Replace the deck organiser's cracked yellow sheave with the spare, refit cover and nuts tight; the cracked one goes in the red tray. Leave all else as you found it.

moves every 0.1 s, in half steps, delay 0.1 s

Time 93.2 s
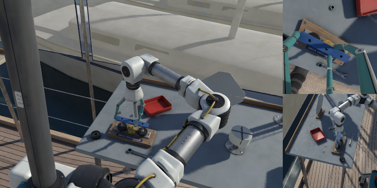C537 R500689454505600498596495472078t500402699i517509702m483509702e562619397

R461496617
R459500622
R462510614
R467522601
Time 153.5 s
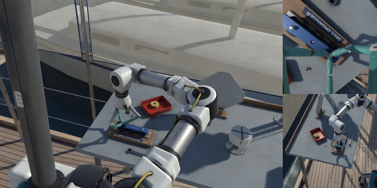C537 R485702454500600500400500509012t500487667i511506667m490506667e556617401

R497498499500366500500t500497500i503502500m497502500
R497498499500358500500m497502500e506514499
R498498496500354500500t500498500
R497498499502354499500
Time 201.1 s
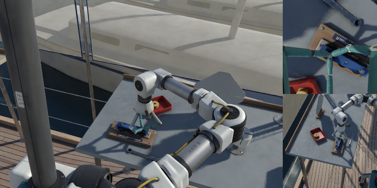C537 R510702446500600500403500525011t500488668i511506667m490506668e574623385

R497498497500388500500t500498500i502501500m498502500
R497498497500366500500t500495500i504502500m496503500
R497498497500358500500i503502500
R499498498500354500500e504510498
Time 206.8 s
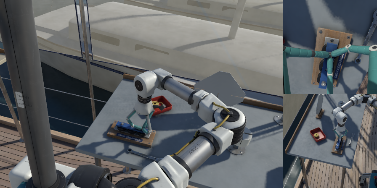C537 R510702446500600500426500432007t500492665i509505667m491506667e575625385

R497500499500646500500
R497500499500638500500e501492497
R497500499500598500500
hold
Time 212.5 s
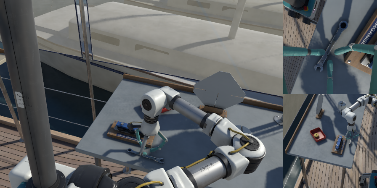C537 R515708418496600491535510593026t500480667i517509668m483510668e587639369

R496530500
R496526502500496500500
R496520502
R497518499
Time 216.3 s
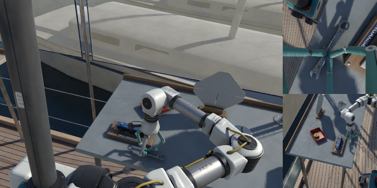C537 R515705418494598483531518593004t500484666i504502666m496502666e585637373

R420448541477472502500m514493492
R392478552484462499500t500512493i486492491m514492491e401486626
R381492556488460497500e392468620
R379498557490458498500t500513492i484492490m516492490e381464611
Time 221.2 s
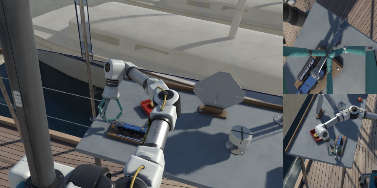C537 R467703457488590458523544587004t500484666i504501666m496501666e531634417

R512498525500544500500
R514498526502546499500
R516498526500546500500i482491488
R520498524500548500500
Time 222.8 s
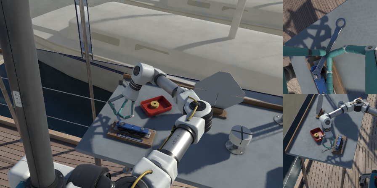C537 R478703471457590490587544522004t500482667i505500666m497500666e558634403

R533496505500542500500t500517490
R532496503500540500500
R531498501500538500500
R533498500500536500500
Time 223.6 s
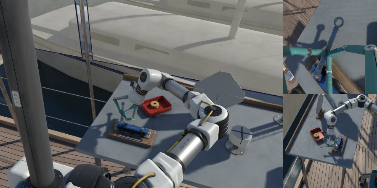C537 R485703472457590507589544487005t500481668i505499667m498499666e568631394

R531498495500528500500
R532498494501528502500
R530498493501526502500
hold
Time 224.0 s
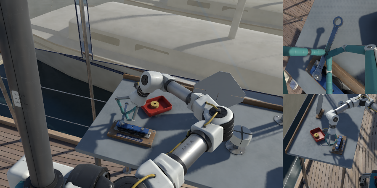C537 R487703472459590514586544474006t500481668i505498667m498499666e571630390

hold
hold
R516496497500504500500
hold
hold
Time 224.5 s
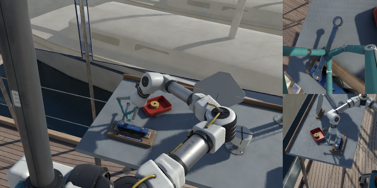C537 R488703472459590515585544471006t500481668i506498667m498499666e572630389

hold
R511498499501494502500
R505498502501486502500
R497498503499476503500e484510518
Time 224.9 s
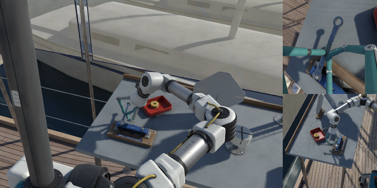C537 R488703472459590514586543474005t500481668i505499667m497499666e572630390

R491496504501470502500
R486496504500470500500
R486496502500474500500
R487498500500482500500
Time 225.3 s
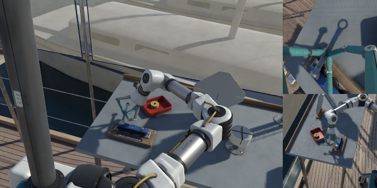C537 R487703472457590507589544488004t500483667i504500666m496501666e568631394

hold
hold
hold
hold
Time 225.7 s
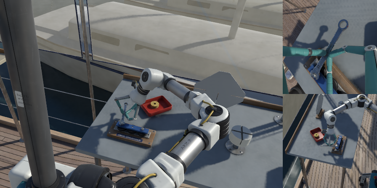C537 R486703472456590505589544492004t500483667i504500666m496501666e567632395

hold
R496496500
R495496504
R496496506
R496496511
R496496511
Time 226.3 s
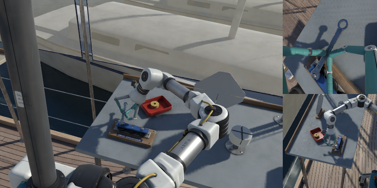C537 R485703473456590505590544492004t500483667i504500666m496501666e566632395

R495494513
R494494511
R495494513
hold
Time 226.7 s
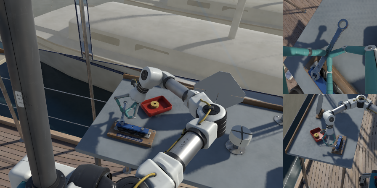C537 R485703475456590505589544492004t500483667i504500666m496501666e565632397

R496496506
hold
hold
hold
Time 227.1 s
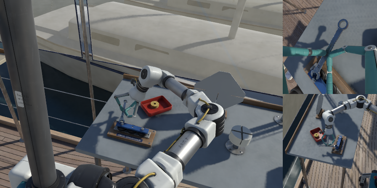C537 R485702477456590505590544492004t500483667i504500666m496501666e564632398

R497484503
R497470503500496500500
R501462493500474496500
R506468475501448493500
R512480459501426493500
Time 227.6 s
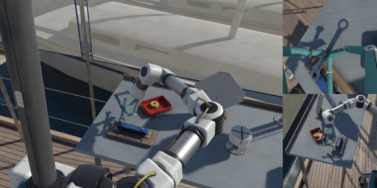C537 R485698476457590502590543498004t500483667i504500666m496501666e562630399

R515490451499416494500
R515496447499412498500
R515498447498412501500e474508521
R514506454495424504500e474510521
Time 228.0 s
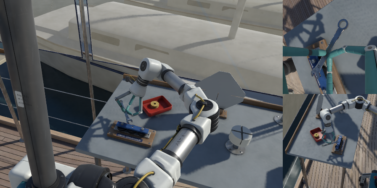C537 R488697467463591483582540540004t500483667i504500666m496501666e558631402

R511512462496438506500e481512515
R509522476495462504500
R504528485499480503500
R501522493
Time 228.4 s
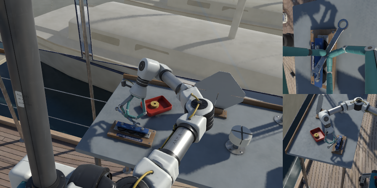C537 R491700461468590470563544564004t500483667i504500666m496501666e556633404

hold
R499502498
hold
hold
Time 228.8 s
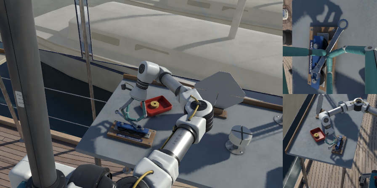C537 R491702460469590469562544565004t500483667i504500666m496501666e556634404

R500498500498500501500
R504498498495502502500
R507500497493502503500
R511500495
R510498493
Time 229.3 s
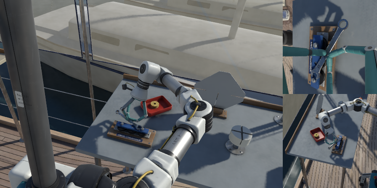C537 R492702460467589467562546563004t500483667i504500666m496501666e556635404

R510496493
R509498491
R510500493
R510500493
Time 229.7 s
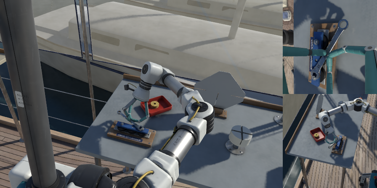C537 R494702459467588467562547563004t500483667i504500666m496501666e558635403

R508500494
R507500492
R506500493
hold
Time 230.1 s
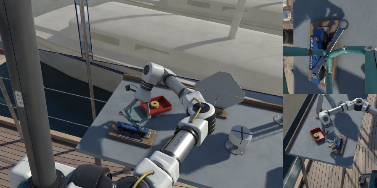C537 R496703458467588467562547563004t500483667i504500666m496501666e559635402

hold
hold
R503498501498508501500
R508498503498516501500
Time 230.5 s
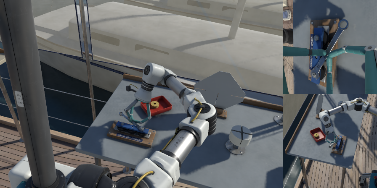C537 R496703458467588467563547562004t500483667i504500666m496501666e559635402

R511498506500522500500
R512498508500526500500
R514498507500526500500
R516498506500528500500
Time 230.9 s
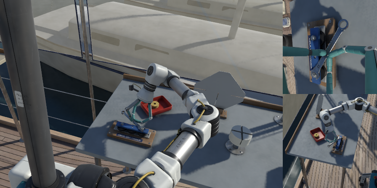C537 R498703460462588471570547553004t500483667i504500666m496501666e562636399

R516496506500528500500
R518496505500530500500
R518496505500532500500
R520498506500534500500e529498472
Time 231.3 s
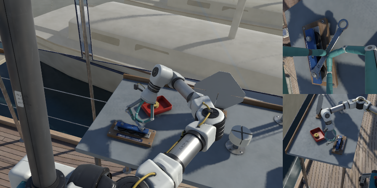C537 R500703462458588478578547540004t500483667i504500666m496501666e566636396

R522498505500538500500
R524498504502540499500
R525498502500542500500
R527496501500542500500
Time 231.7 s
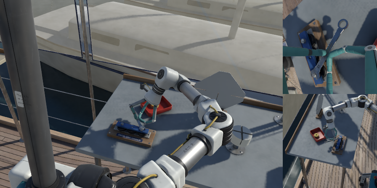C537 R504703464455588488585547522004t500483667i504500666m496501666e572636390

R529496500500544500500
R530496497500546500500
R531496497502548499500
R532498494500548500500
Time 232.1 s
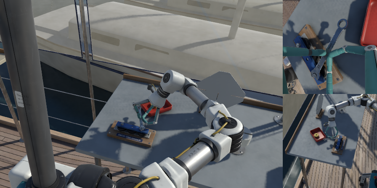C537 R508703465453588499588547500004t500483667i504500666m497501666e578635383

R533498491500550500500
R532498488500550500500e537490441
R531496486500552500500
R532496483500552500500
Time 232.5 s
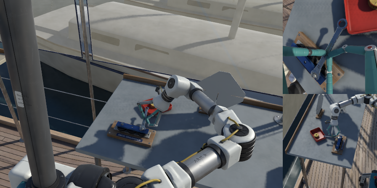C537 R513703465455588513585547476004t500483667i505500666m497500666e584634374

R531496481500550500500
R530498480500550500500
R527496477500550500500
R526498475500548500500
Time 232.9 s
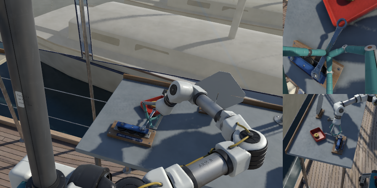C537 R518703463460588525575547453004t500482667i505499666m497500666e588632366

R525496473500548500500
R522498472500546500500
R520496471500544500500e514484458
R520498471500542500500e513486461
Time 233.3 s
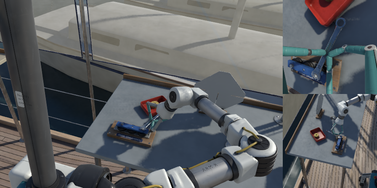C537 R522703461468588534560547435005t500482667i505499666m497500666e590630359

R517496470500540500500e512488464
R515498471500538500500e510492469
R514496472501536502500e507490473
R511496471500534500500
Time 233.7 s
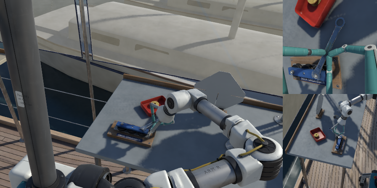C537 R525703458476588541545547424005t500481668i505499666m497500666e592627355

R511498471500532500500
R509498472500530500500
R508498470500530500500
R508498470500530500500
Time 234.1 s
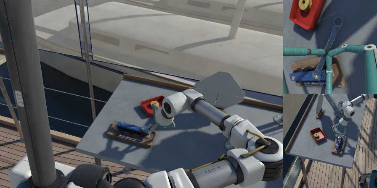C537 R526703456483588544531547418006t500481668i505498667m497499666e592625353

R506496471500528500500
R505498472500526500500
hold
R503498479501510502500
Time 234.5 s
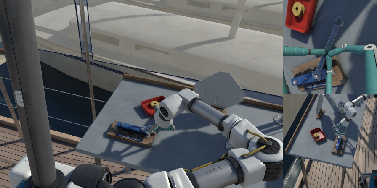C537 R527703454490588546520547414006t500481668i505498667m497499666e592624353

hold
hold
R502496486500502500500
hold
hold
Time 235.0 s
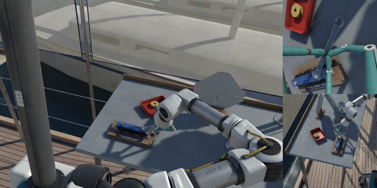C537 R528703453490588546518547414006t500481668i505498667m497499666e592624352

R502498490500496500500
R499498494500488500500
R500498500500482500500
R497496503503476501500
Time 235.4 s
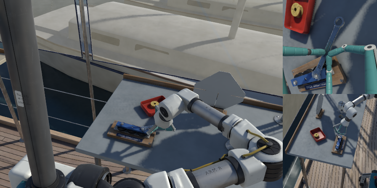C537 R528703453488589545522546414005t500481668i505498667m497499666e592625352

R496496506503476501500
R495496509503478501500
hold
hold
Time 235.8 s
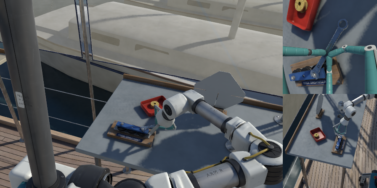C537 R527703454482588544532547418004t500483667i504500666m496500666e592626352

hold
hold
hold
hold
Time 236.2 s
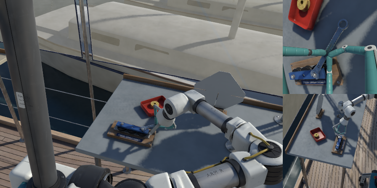C537 R527703455481588544534547419004t500483667i504500666m496501666e592626352

R495498498
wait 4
R497496499
R498496501e498496501
R502496504
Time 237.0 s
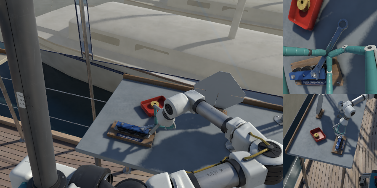C537 R527703455481588543534547419004t500483667i504500666m496501666e592626353

R505494506
R508494507
R510494507
R508496507
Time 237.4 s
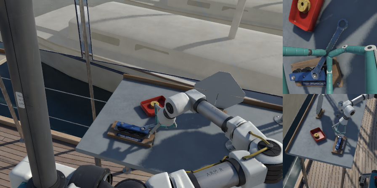C537 R528703456481588544534547419004t500483667i504500666m496501666e592626353

R508496507
R505496506
hold
hold
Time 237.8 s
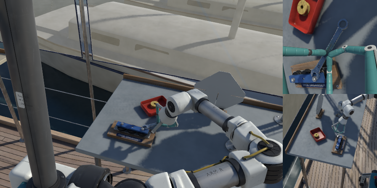C537 R530702458481588544534547419004t500483667i504500666m496501666e592626353

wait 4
R498496496
hold
hold
hold
R501484502
R503470503499496498500
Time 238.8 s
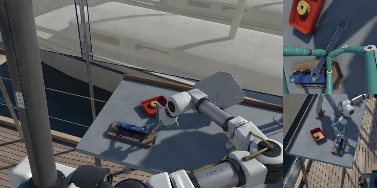C537 R530702457481588544534547419004t500483667i504500666m496501666e592626353

R499462492497476488500
R489466476496452476500
R481476463494432468500
R477486455492420464500e493484514
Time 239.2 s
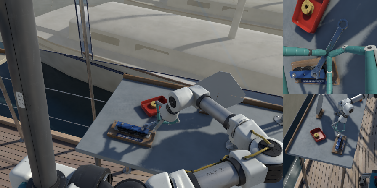C537 R530697456482590539550543425004t500483667i504500666m496501666e592624354

R476490452491416467500e490482518
R476492452490414467500
R473492451491412471500
R473494451490410474500
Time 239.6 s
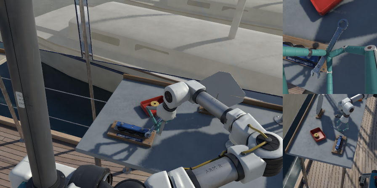C537 R526696447484595527586526456004t500483667i504500666m496501666e590621357

R476496452489410476500
R476496452488410479500
R476496452486410484500e490492522
R476494452487408486500
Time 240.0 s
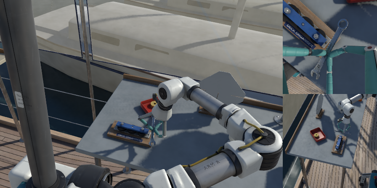C537 R523696438487598513599512504004t500483667i504500666m496501666e588620361

R474494453487408491500
R473494451486408493500
R473496451485408496500
R475498450484408499500e489504525
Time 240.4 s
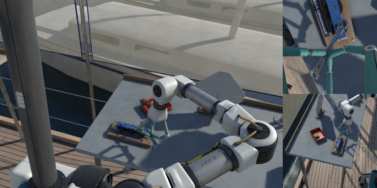C537 R520696431489599501587509548004t500483667i504500666m496501666e587619364

R476502452484410503500e489506525
R477510454485414505500e489510525
R481530463489432505500e494522520
R487546475493452503500e498522514
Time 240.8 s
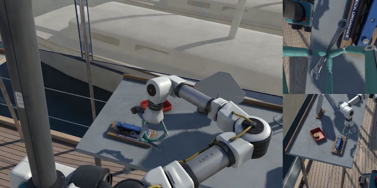C537 R516697421492599486547516587004t500483667i504500666m496501666e584620370

R491560484498474501500
R494564492502488499500
R496560495
R498552496504500498500
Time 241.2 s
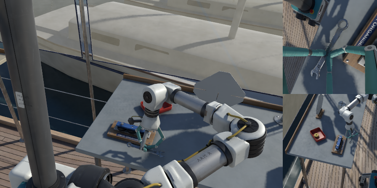C537 R514706418494598483532518593004t500483667i504500666m496501666e584623371

R499538498504500498500
R497526499
R497514499
hold
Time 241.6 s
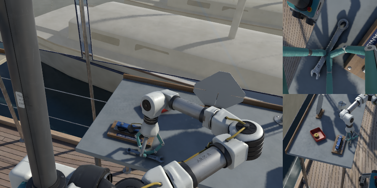C537 R515714418495599485532516593004t500483667i504500666m496501666e584627372

hold
R497498499
hold
hold
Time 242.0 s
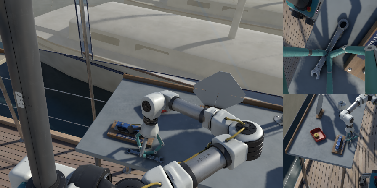C537 R515714418495599485532516593004t500483667i504500666m496501666e584627372

hold
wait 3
Ri483492488m516492489
Rm516491488
Rt500514491i487494490m512493490
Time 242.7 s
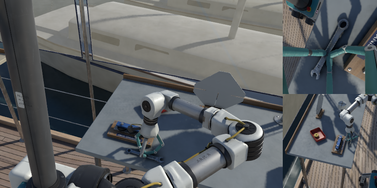C537 R515714418495599485532516593004t500483667i504500666m496501666e584627372

Rt500507496i499500496m501500496
Rt500500499i511507501m489506501
Rt500497501i515509503m485508503
Rt500496502i515508503
